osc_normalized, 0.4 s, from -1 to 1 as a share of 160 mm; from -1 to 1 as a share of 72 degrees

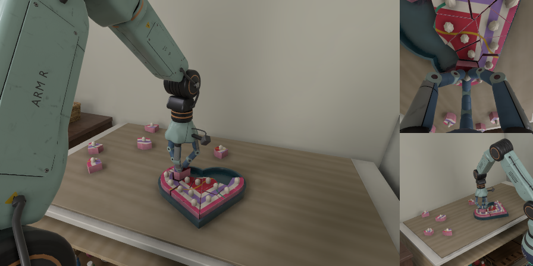R 122 -456 83, 2 1 -100, 56 83 3, 8, tips 0 -11 143, 11 6 144, -11 6 143. Base. Camera -280 -14 452, 55 -73 -40, -79 -61 2

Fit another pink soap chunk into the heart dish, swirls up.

[-0.003, -0.003, -0.043, 0.003, -0.003, -0.004, 1.00, 0.000, 0.000, 0.000, 0.000, 0.008, 0.000, 0.000, 0.000, 0.000, 0.000, 0.000, 0.000]
